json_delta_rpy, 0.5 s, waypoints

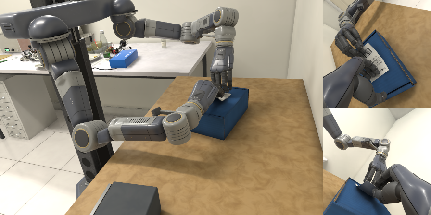R 554 -44 874, 12 84 -53, 8 52 85, 0, tips 15 43 123, 20 54 125, 4 54 126, -12 50 121, -28 51 109. L 566 71 865, 14 22 -97, 8 97 23, 48, tips 15 -15 125, 21 -78 126, 4 -78 126, -12 -78 122, -27 -81 110. Base. Camera 788 -777 1246, -45 77 -46, 89 44 -12

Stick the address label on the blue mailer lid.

{"right": {"position": {"x": 0.2, "y": 0.2, "z": 0.4}, "rotation": {"roll": -0.1, "pitch": 0.0, "yaw": 0.0}, "thumb": {"thumb_x": 0.5, "thumb_y": 10.9, "thumb_z": -4.5}, "index": {"index_x": -0.4, "index_y": -6.7, "index_z": -2.7}, "middle": {"middle_x": 0.3, "middle_y": -3.6, "middle_z": -1.5}, "little": {"little_x": 0.1, "little_y": 0.0, "little_z": 0.0}}, "left": {"position": {"x": -0.5, "y": -0.1, "z": -5.2}, "rotation": {"roll": -0.1, "pitch": 0.0, "yaw": -0.1}, "thumb": {"thumb_x": 0.3, "thumb_y": -0.3, "thumb_z": 0.0}, "index": {"index_x": 0.0, "index_y": -0.2, "index_z": 0.0}, "middle": {"middle_x": -0.4, "middle_y": 0.2, "middle_z": 0.0}, "ring": {"ring_x": 0.0, "ring_y": -0.3, "ring_z": 0.0}, "little": {"little_x": 0.0, "little_y": -0.2, "little_z": 0.0}}, "base": {"forward": -0.1, "left": 0.0, "turn_left": 0.0}}
